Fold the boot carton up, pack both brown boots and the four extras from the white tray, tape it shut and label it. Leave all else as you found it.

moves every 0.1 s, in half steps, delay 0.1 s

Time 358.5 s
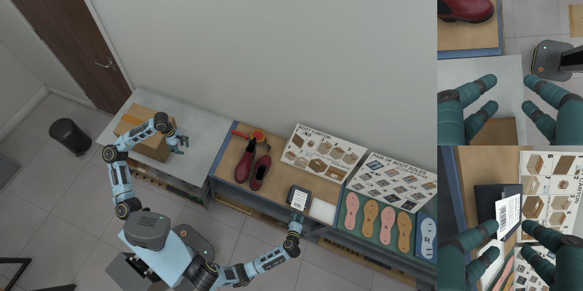C563 R608839303538540584516408537025t519479631i519521631m481521631r481479631e520838227 L448774379531594484452500412030t519523631i519477631m481477631r481523631e368759364

R501534506529502489500
R503542512531502487500
R508544519531502487500
R511536527523502489500
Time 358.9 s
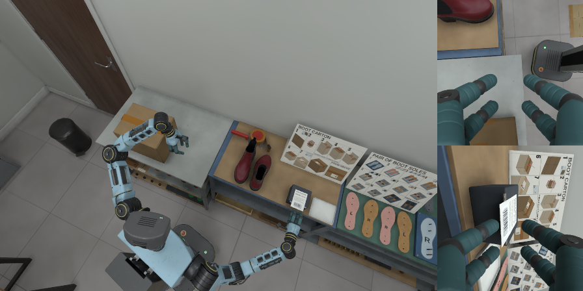C563 R609845305540522589509402520025t519479631i519521631m481521631r481479631e515841231 L448774379531594484452500412030t519523631i519477631m481477631r481523631e368759364

R514526533515502492500
R513514531508500495500
R511506527504500498500t500506500i500495500m500495500r500505500
R506500517
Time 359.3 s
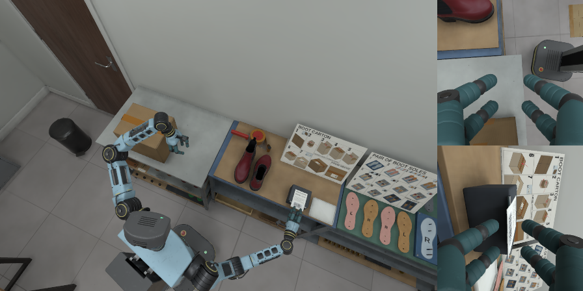C563 R611848311541514590506401513024t519480632i519520631m481520631r481480631e516840236 L448774379531594484452500412030t519523631i519477631m481477631r481523631e368759364

R503498510t500506500m500495500r500505500
R500498504t500506500i500495500m500495500r500505500
Rt500506500i500495500m500495500r500505500
R500498500t500506500m500495500r500505500
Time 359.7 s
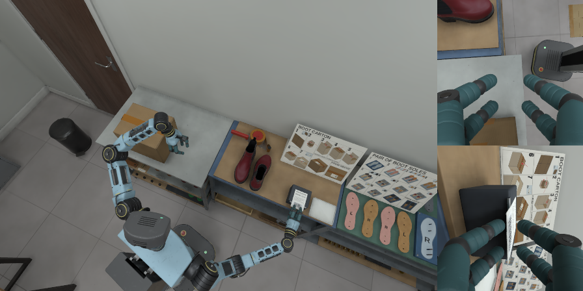C563 R612848312541514590506401513009t519489632i519514631m481514631r481486631e516839238 L448774379531594484452500412030t519523631i519477631m481477631r481523631e368759364

Rt500506500i500495500m500495500r500505500
Rt499506500i500495500m500495500r500505500
Ri500495500m500495500r500505500
Ri500495500m500495500r500505500
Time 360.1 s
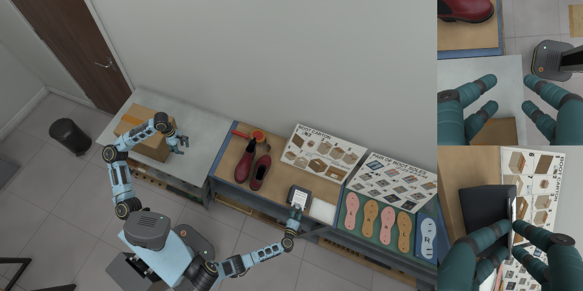C563 R612848312541514590506401513000t519495632i519510631m481509631r481491631e516839238 L448774379531594484452500412030t519523631i519477631m481477631r481523631e368759364

Rt500505498i500495498m500495498r500505498
Rt500513493i500484491m500484491r500515492
Rt500520488i500474484m500474483r500525484
Rt500522486i500471481m500471480r500527481
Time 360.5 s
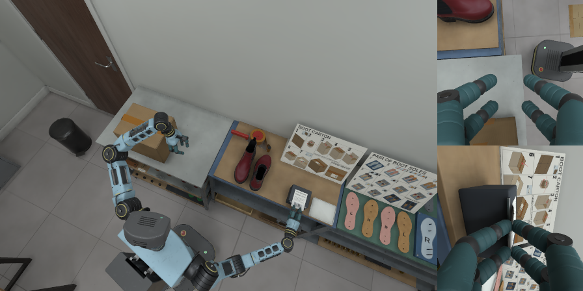C563 R612848313541514590506401513000t518496631i519508631m481507631r481494630e517839238 L448774379531594484452500412030t519523631i519477631m481477631r481523631e368759364

hold
Rt500520488m500472482r500526483
hold
R497498492
R495494489r500525484
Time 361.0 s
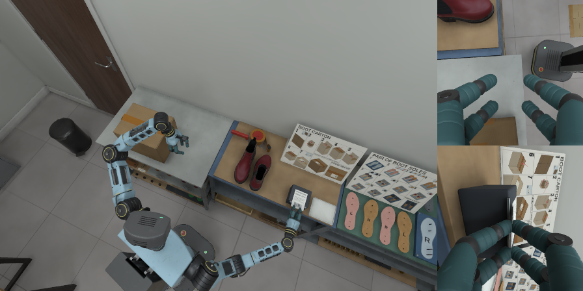C563 R612848313541514590506401513000t518497630i519507630m481506630r481496629e517839238 L448774379531594484452500412030t519523631i519477631m481477631r481523631e368759364

R490490479
R485484471
R482476462
R479466452
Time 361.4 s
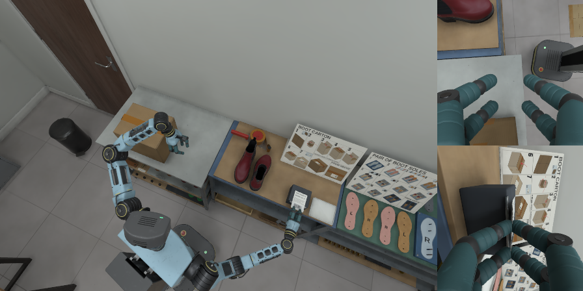C563 R610846309542514590506401513000t518497630i519507630m481506630r481495630e514841234 L448774379531594484452500412030t519523631i519477631m481477631r481523631e368759364

R473452441
R471438435
R471416439
R476398448
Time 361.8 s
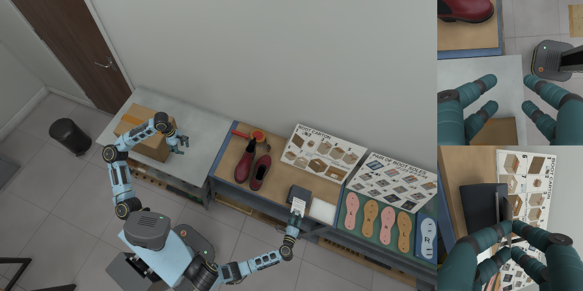C563 R606838299542514590506401513000t518497630i519507630m481506630r481495630e511843226 L448774379531594484452500412030t519523631i519477631m481477631r481523631e368759364

R480380462500498500500
R479370474500496500500
R467374490500490500500e535478486
R450388503498482498500
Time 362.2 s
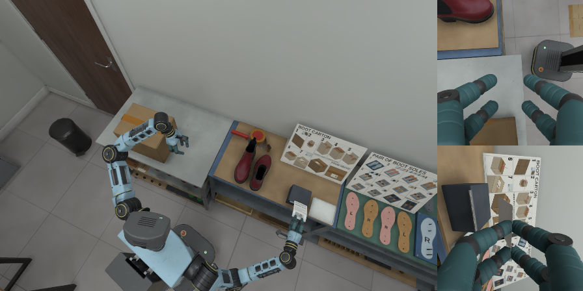C563 R603818293541515590506401514000t518497630i519507630m481506630r481495630e515840220 L448774379531594484452500412030t519523631i519477631m481477631r481523631e368759364

R424414522498470498500
R399436537496460498500
R381454549494452499500
R369464554492448497500
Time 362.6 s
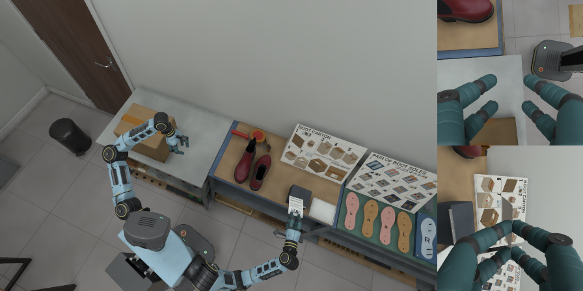C563 R589804297525517595503401517000t518497630i519507630m481506630r481495630e518838219 L448774379531594484452500412030t519523631i519477631m481477631r481523631e368759364

R365470557492446497500
R364472559494446497500
R364472559494444497500
R362472559494444499500e526486537
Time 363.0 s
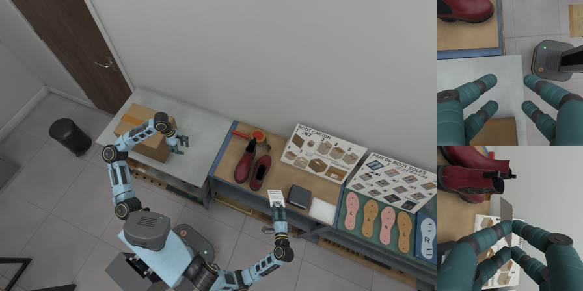C563 R566798308496522598496402521000t518497630i519507630m481506630r481495630e521836221 L448774379531594484452500412030t519523631i519477631m481477631r481523631e368759364

R362472559492444499500e529482547
R362472561492444499500
R362470561492444497500
R364470561494444497500
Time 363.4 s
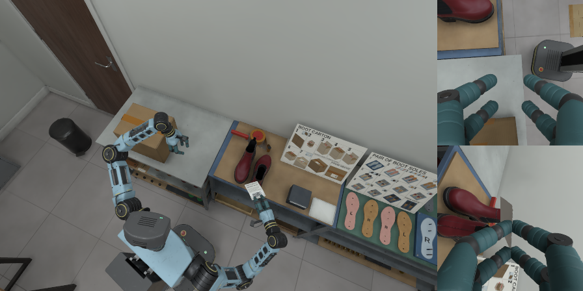C563 R545795317469526592488404524000t518497630i519507630m481506630r481495630e525834226 L448774379531594484452500412030t519523631i519477631m481477631r481523631e368759364

R362470561494444499500
R364472559494446499500
R375474556494450499500
R389476548494456499500
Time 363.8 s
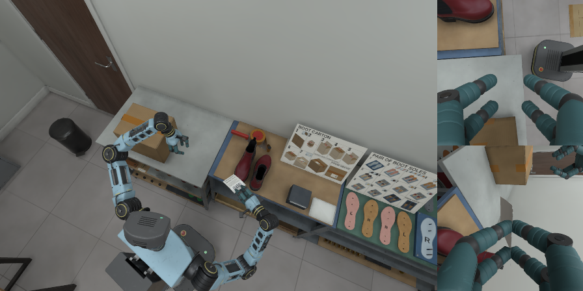C563 R521790327443531576480405523000t518497630i519507630m481506630r481495630e529829239 L448774379531594484452500412030t519523631i519477631m481477631r481523631e368759364

R416480537496466498500
R440486525498476498500
R467492512
R484496504500494500500
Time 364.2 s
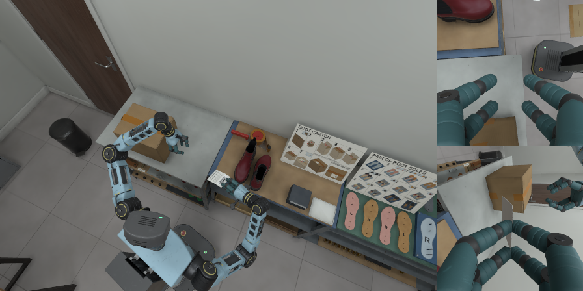C563 R504787335427534560473406521000t518497630i519507630m481506630r481495630e529824252 L448774379531594484452500412030t519523631i519477631m481477631r481523631e368759363

hold
hold
hold
hold
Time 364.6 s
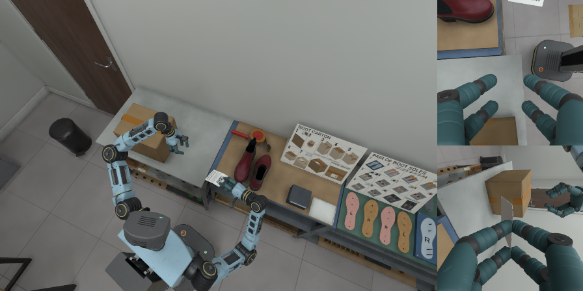C563 R503786335427534559473406521000t518497630i519507630m481506630r481495630e529823253 L448774379531594484452500412030t519523631i519477631m481477631r481523631e368759364

hold
R502500496
hold
hold
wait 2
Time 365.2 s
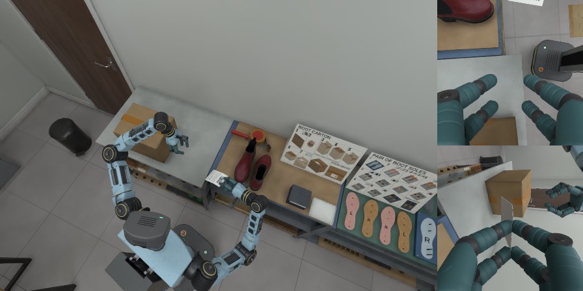C563 R503787335427534559473406521000t518497630i519507630m481506630r481495630e529824252 L448774379531594484452500412030t519523631i519477631m481477631r481523631e368759364

B500502501
Rt500519489i500471481m500473481r500524484 B501508503
B501517507
B502526510
B503535514
